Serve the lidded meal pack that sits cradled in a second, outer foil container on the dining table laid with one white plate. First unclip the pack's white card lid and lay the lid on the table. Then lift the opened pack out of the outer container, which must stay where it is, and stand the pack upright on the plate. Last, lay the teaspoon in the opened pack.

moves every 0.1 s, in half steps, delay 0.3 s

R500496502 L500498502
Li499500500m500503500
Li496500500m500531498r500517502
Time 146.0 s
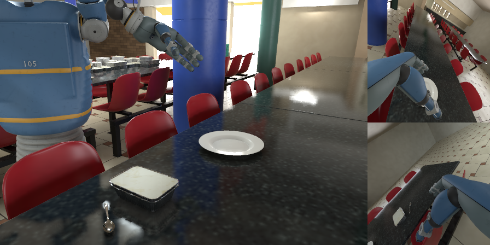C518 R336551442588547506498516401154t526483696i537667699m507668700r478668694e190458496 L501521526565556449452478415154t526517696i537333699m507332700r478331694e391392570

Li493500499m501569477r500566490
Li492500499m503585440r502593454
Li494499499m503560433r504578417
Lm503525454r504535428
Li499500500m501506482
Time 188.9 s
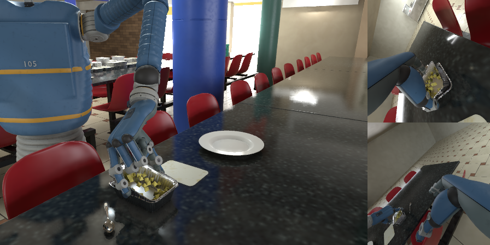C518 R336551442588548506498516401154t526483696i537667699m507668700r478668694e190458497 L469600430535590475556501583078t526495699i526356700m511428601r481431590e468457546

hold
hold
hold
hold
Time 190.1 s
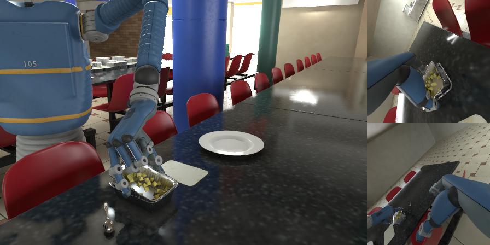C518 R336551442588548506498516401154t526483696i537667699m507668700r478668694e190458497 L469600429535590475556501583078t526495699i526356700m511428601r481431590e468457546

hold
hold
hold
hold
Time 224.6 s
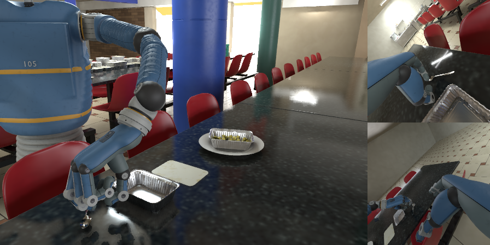C518 R336551442588548506498516401154t526483696i537667699m507668700r478668694e190458497 L446607403504598481582508556007t530449676i532402678m511430620r482435607e462508532

L450506526506514503500
L444510529508516503500
L446508529508514503500
L454506524506514503500
L470502519
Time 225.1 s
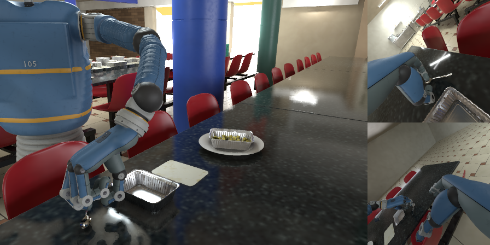C518 R336551442588548506498516401154t526483696i537667699m507668700r478668694e190458497 L442607405502598482585508553008t530449676i532401678m511430620r482435607e462509532

hold
hold
L498496504
hold
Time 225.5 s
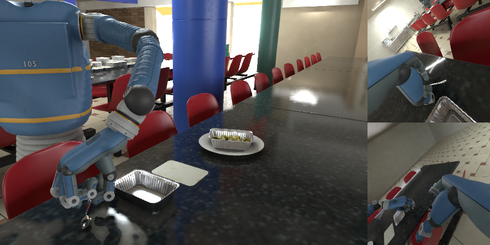C518 R336551442588547506498516401154t526483696i537667699m507668700r478668694e190458497 L434609409499599486588507546008t530449676i532401678m511430620r482435607e460509531

hold
L498498502
L498502504
L498506504
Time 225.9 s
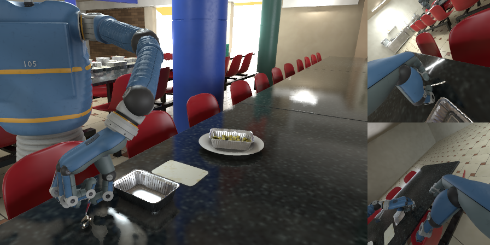C518 R336551442588548506498516401154t526483696i537667699m507668700r478668694e190458497 L433610410499599486589507546008t530449676i532401678m511430620r482435607e460510531

L498510504
L498510502
L498510504
L498510504
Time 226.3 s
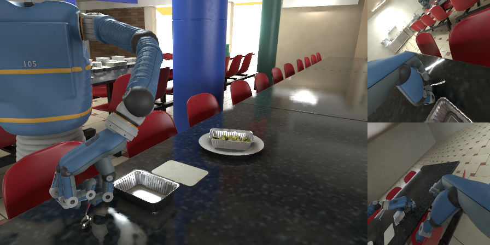C518 R336551442588548506498516401154t526483696i537667699m507668700r478668694e190458497 L433610410499599486589507546008t530449676i532401678m511430620r482435607e460510530

L498508504
L498508504
L498508504
L498510504
